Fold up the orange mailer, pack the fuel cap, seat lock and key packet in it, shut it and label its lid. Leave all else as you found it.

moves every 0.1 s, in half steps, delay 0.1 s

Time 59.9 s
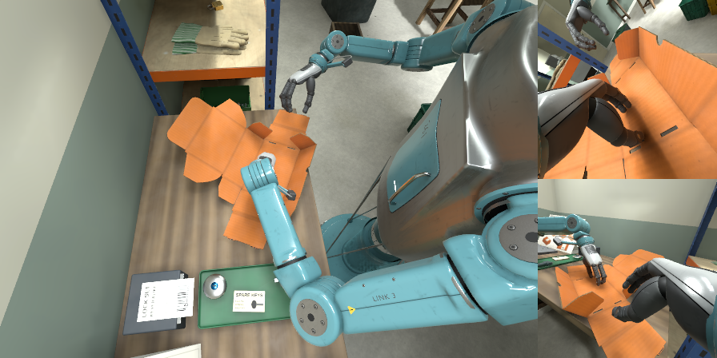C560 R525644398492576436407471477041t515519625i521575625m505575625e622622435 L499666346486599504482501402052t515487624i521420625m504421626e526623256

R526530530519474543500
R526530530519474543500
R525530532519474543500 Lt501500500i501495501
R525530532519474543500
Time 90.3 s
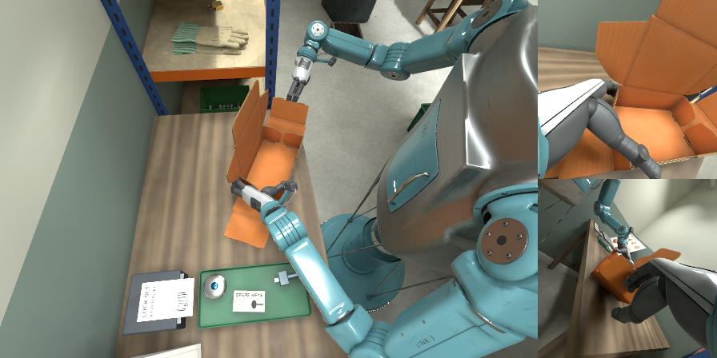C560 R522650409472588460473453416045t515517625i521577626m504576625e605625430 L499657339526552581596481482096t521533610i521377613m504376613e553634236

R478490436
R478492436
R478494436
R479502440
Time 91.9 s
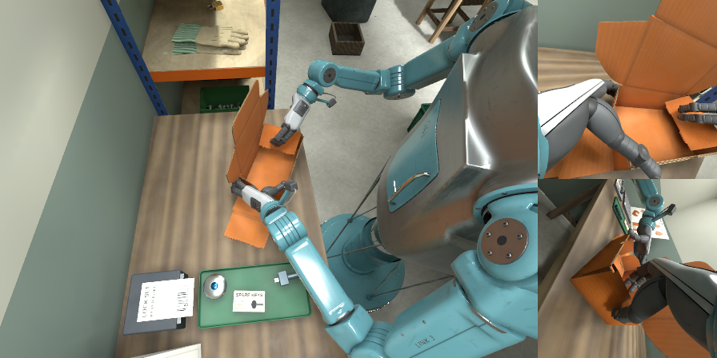C560 R510655379448585500470482406046t515517624i521578625m504577625e607634417 L499657339526552581596481482096t521533610i521377613m504376613e553634236

Ri500498500
hold
hold
Ri500498500
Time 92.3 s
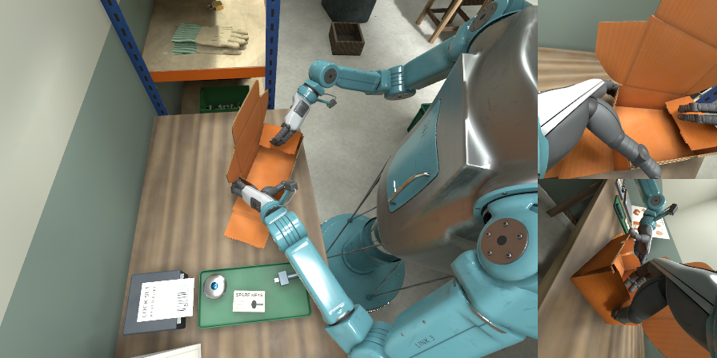C560 R510655379448585501470482406045t515517624i521577625m504577625e607634417 L499657339526552581596481482096t521533610i521377613m504376613e553634236

hold
R499502501501500501500i500499500m500495500e502504493
R497504503506500506500
R496508504507502507500i500501500
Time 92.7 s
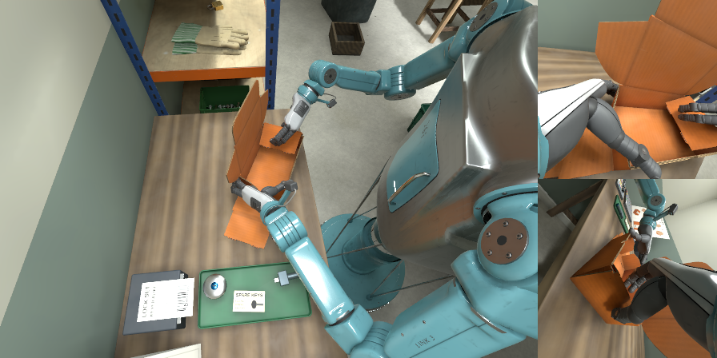C560 R510655379447585501470482406045t515516624i521576625m504576625e607635417 L499657339526552581596481482096t521533610i521377613m504376613e553634236

R494508506507502510500m500495500
R494508506507502510500m500495500
R494508506507502510500
R496508507507502510500t500504500i500497500m500499500
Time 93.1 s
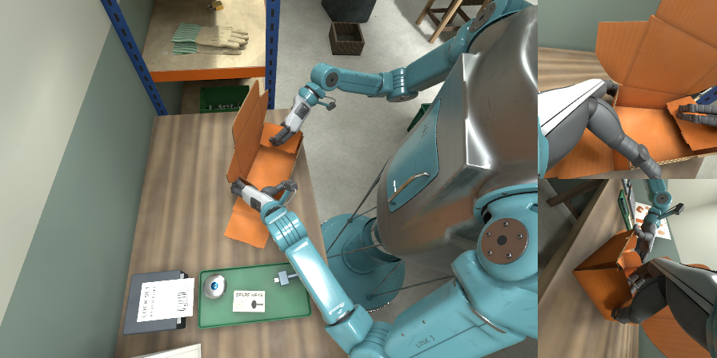C560 R509656380442581506470485406043t515517624i521578625m504570625e609635416 L499657339526552581596481482096t521533610i521377613m504376613e553634236

R494508508507502510500t500507499i500495499m500499499
R494510511507502510500
R494512511505502511500
R494512511505502511500m500498500
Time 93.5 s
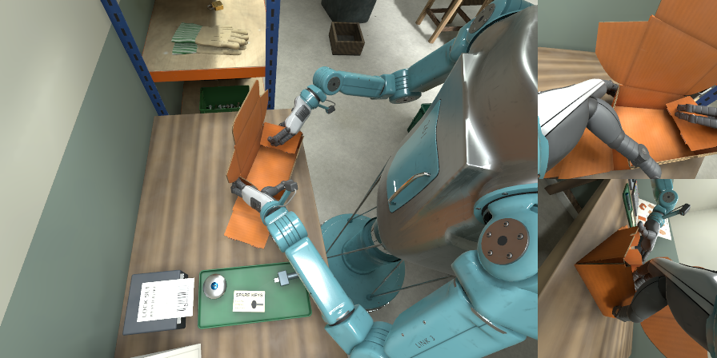C560 R508657381436576509470486406038t515521624i521577625m504570625e612636416 L499657339526552581596481482096t521533610i521377613m504376613e553634236

R493510513504502510500
R494510511504502510500t500502500i500495500m500497500
R494510508505502511500t500503500
R496506507504502507500t500504500i500495500m500496499
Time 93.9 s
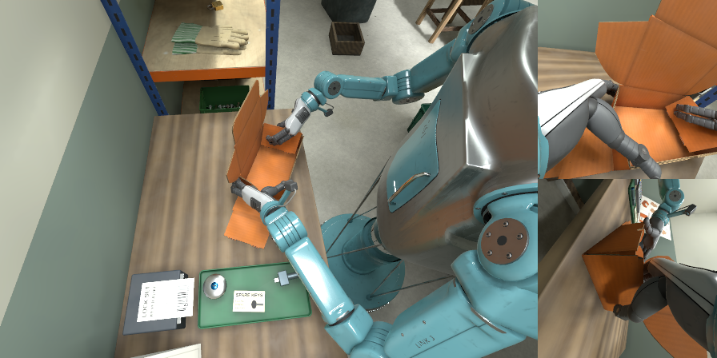C560 R507659383430570512470487405034t515524623i521575625m504569625e614636415 L499657339526552581596481482096t521533610i521377613m504376613e553634236

Rt500505499i499495499m500496499
R499500501500500500500t500506499i499494499m500495499 L499500501500500500500
R500500500t500506499i499493499m500495499
R500500500t500505499m500495499 Lt496495503i500502501m500501501
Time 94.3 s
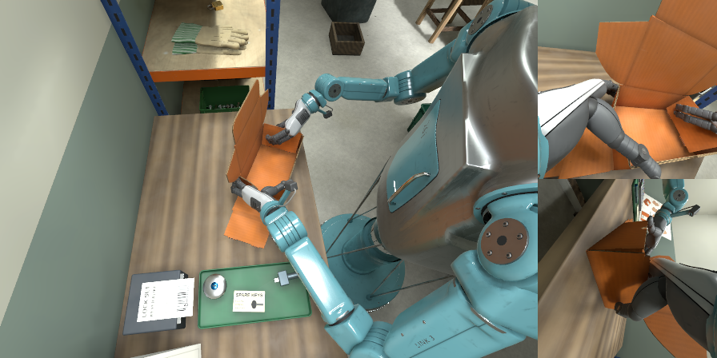C560 R506660383428568514470487405025t515529623i521571624m504567625e615637415 L499657339526552581596480482096t520532611i521377613m504376613e553634236

Rt501506499i500494499m500495499 Li500503501
Rt501507498i500493499m500495499 Lt497495504m500502501
Rt501509498i500493499m500494499 Lt497494504i500504502
Rt501508498 Lt497493504m500503501
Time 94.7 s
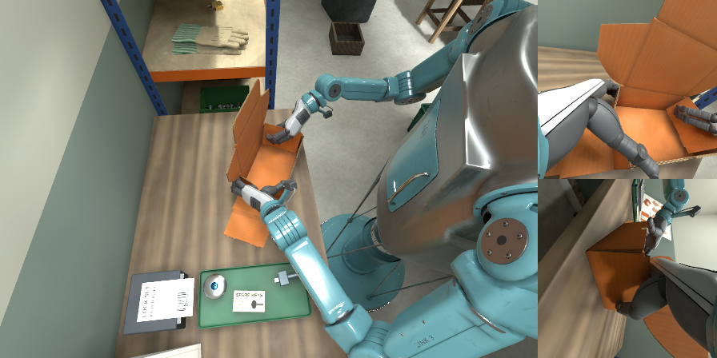C560 R506660383428568514470487405021t515531623i521568624m504564625e615637415 L499657339526552582596480482096t519530612i521379613m504376613e553634236

R499500501 L499510499498500504500t496492505i500505503
R497500503t501509498i500494499m500494499 L500516500498502507500t496493504i500504502
R496502507501502504500 L500520500498502510500t496494503i500503502
R494506508503502509500t501511497i500492498m501494498 Lt494495503i500501501
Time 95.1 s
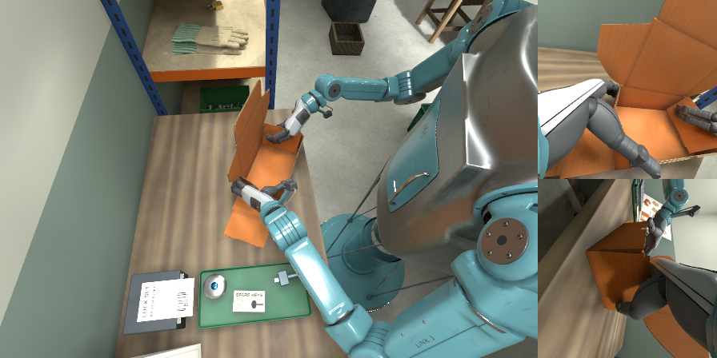C560 R506660383428568514470487405019t515531623i521567625m504563625e615637415 L499657339526552582596481481096t521530612i521380614m504377614e553634236

R494510508504502507500t501512496i500491497m501493497 Lt492496502m500501500
R496514507506502503500t501513496i500490497m501492497 Lt491497502i500501500
R497520503506502500500m500492497 Li500501500m500500501
R497522503506500497500i499492498m500492497 Lt491498501i500499500
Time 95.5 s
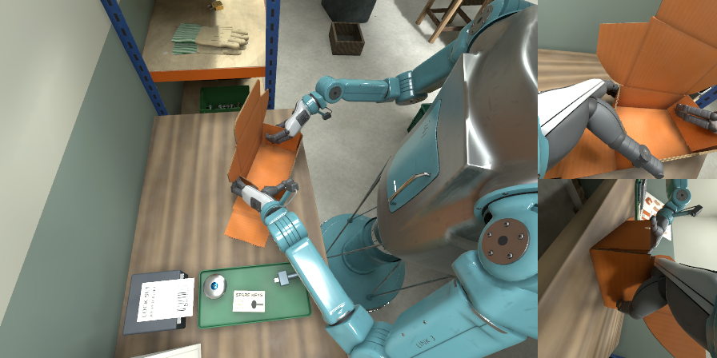C560 R506660384425564516470488405015t515534622i521565624m504562625e616637415 L499657339525552581597483481096t524531612i521379614m504377614e553634236

R497526503504500496500t503511497
R499528501504500496500t504512497i499494499m500492498 Lt491499500
R499532501504500496500 Lm500500499
R499536501504500496500t503512496i500494498 Li500501500
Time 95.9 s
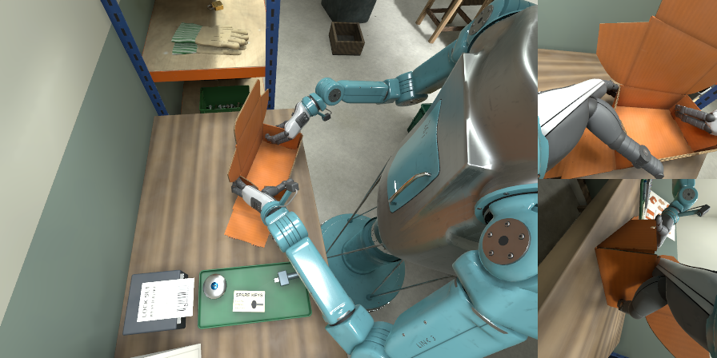C560 R505662384425564519469491405010t514535622i520560623m504560624e616637414 L499657339525553581597483481096t524532612i521377613m504376614e553634236

R499536501506498497500t503513496i500494498 Lt492498501
R500534500t503514496m500495498
Ri500497500 Lt492495503i500502501m500501501
Rm501495499 Lt492493504i500504502m500502501
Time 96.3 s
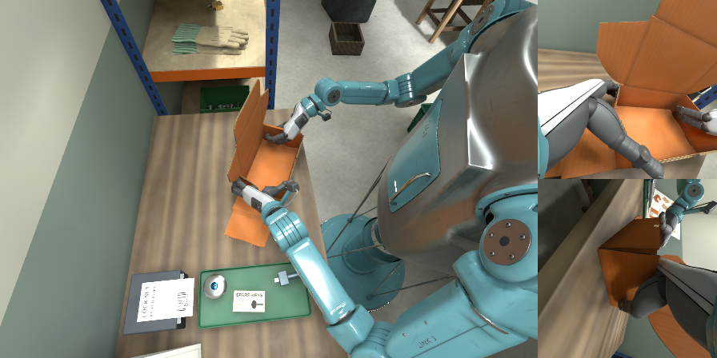C560 R505663385427566521468495405005t512536622i520556622m504556624e615638413 L499658339525553581597483481096t523533610i521377613m504376613e553634236

hold
Ri500497499 L497502503500500500500
Rm500495498 Lm500502501
hold
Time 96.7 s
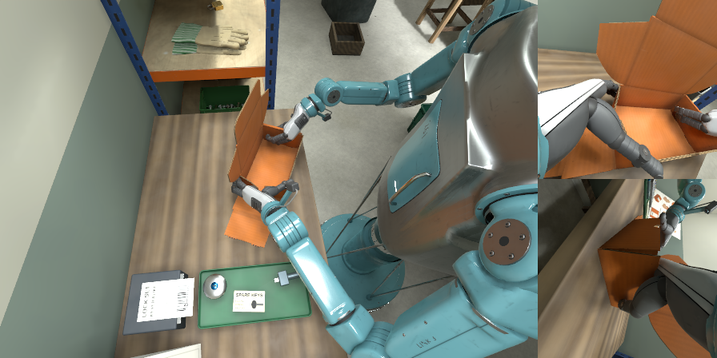C560 R505663385428566521468495405005t512536623i520555623m505556625e615638413 L499657339525552581597482481096t522531612i521378613m504376613e553634236

hold
L497502503500500500500
hold
hold
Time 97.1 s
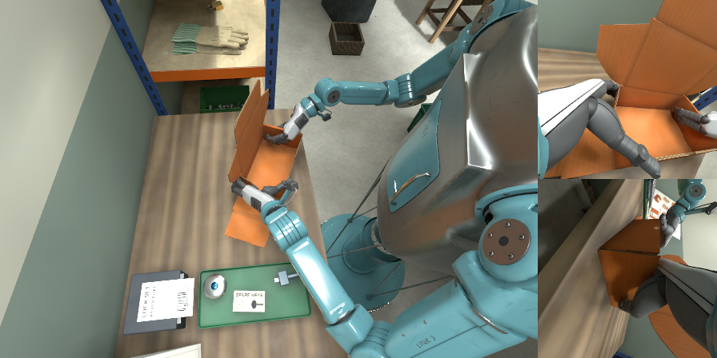C560 R505663384428566521468495405005t512536623i520555623m504556625e615638413 L499657339526552582596481482096t520530613i521379613m504376614e553634237

hold
L497502503500500500500
hold
hold
hold
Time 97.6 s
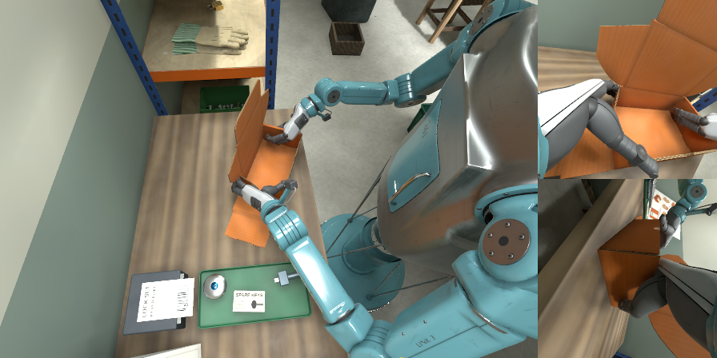C560 R505663384428566521468495405005t512536623i520555623m504556625e615638413 L499656339526552582596480482096t518529613i521379614m504376614e553634237

hold
Li500501501m500501500
Rt505513496i500498499 Lt497502498i500497498m500498498
Rm500496498 Lt498505496i500493495m500494496
Rt505512496 Lt498507495i500492494m500493495
Lt498506494i500494495m500495496
L497502500t498505494
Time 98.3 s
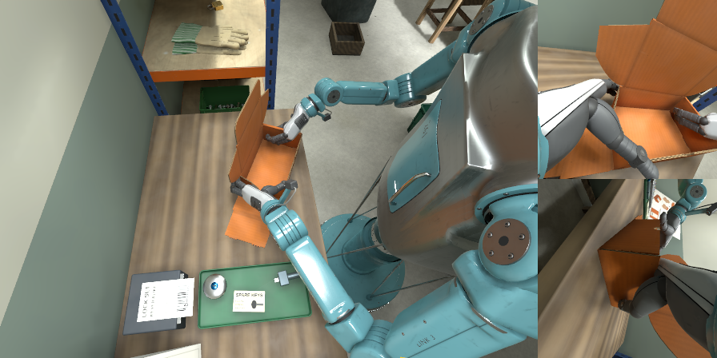C560 R505663384428566521468495405005t512536623i520555623m504556625e615638413 L499656339526552582596480482096t517533610i521373610m504372610e553634237

R499528501 Lt498503495
Lt498502497
L496504498499500501500
L494508494498502507500
L492508488498502507500t499501499
